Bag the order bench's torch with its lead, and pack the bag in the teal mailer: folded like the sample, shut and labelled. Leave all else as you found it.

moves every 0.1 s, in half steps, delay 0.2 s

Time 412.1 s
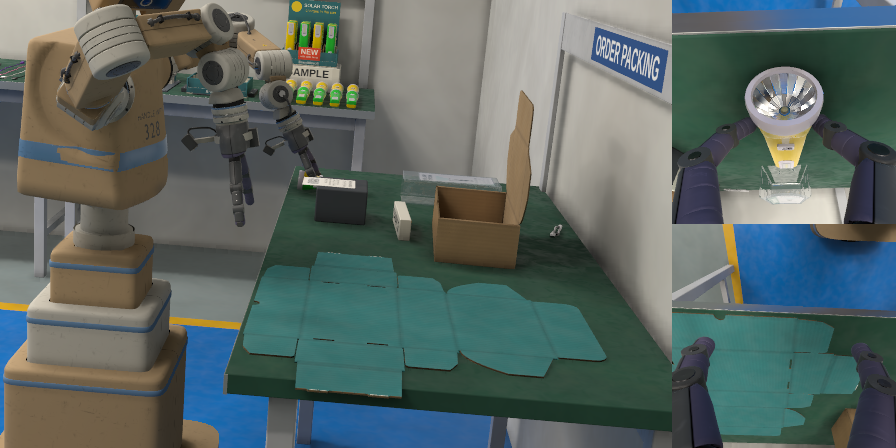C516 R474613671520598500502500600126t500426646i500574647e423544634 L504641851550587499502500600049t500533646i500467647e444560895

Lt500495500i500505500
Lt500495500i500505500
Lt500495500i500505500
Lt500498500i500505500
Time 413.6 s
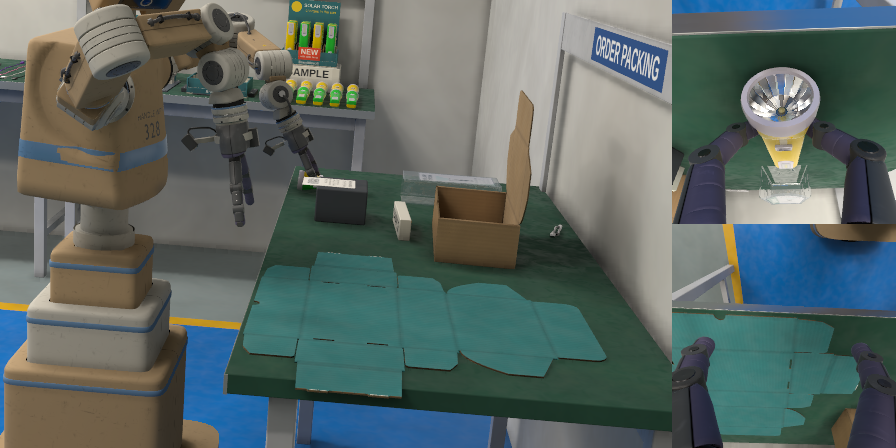C516 R474613671520598500502500600126t500426646i500574647e423544634 L504641851550587499502500600030t500523645i500476646e444560895

L525484501500502497500
L545492502500502494500
L557498502500502494500
L558500501500502494500
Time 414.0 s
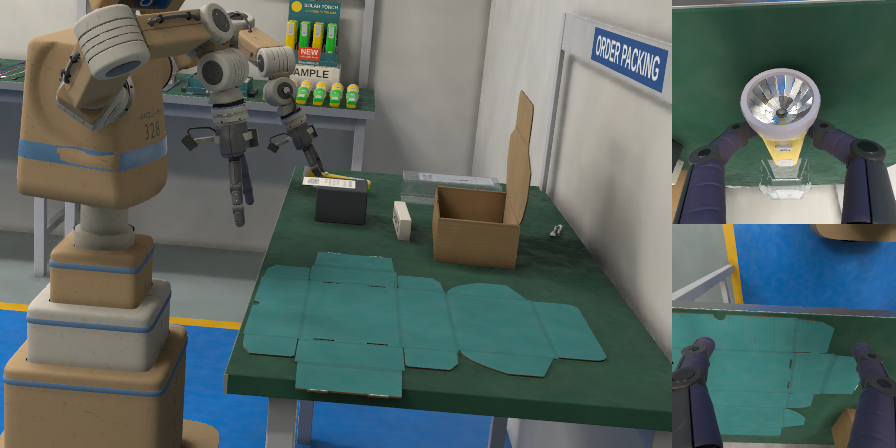C516 R474613671520598500502500600126t500426646i500574647e423544634 L508639851551586499502500600030t500523645i500476646e444559894

L555498501500502494500
L555498501
L554498499500500497500
L552496498e529500473
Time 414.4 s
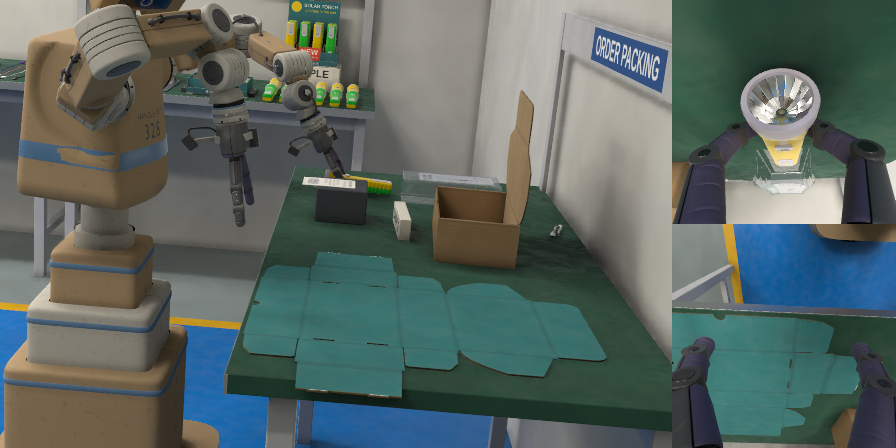C516 R474613671520598500502500600126t500426646i500574647e423544634 L521639852553585498504500600030t500523645i500476646e449560891

L551496497e530498470
L552496498e528498469
L552496498
L552496498
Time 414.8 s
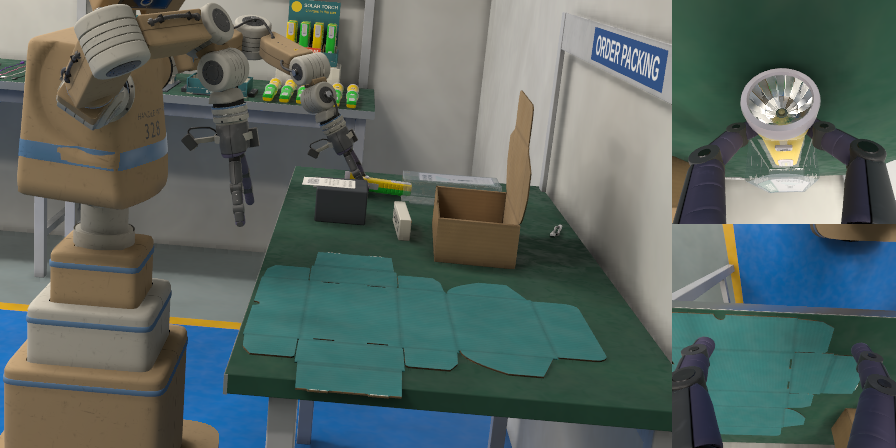C516 R474613671520598500502500600126t500426646i500574647e423544633 L533640851554584498504500600030t500523645i500476646e455560886

L552496498
L550496498
L545498496
L541500497500500500500
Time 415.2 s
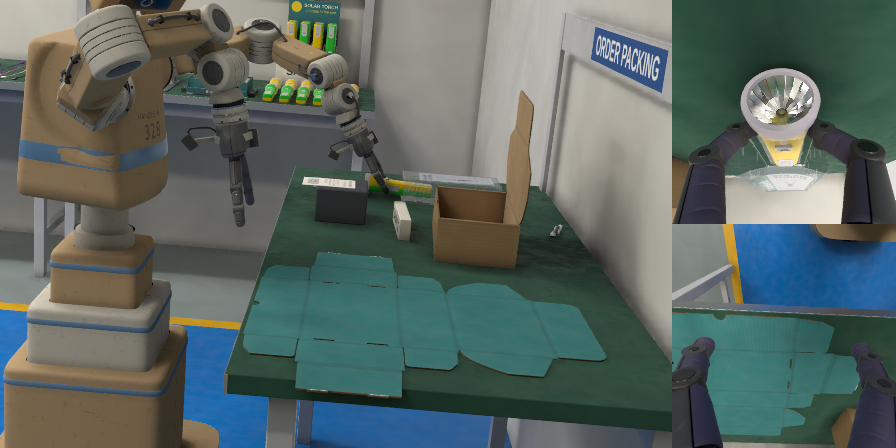C516 R474613671520598500502500600126t500426646i500574647e423544633 L545640851554584498504500600030t500523645i500476646e461561879

L527502500500500503500
L514502501501500504500
hold
L499498501500500500500
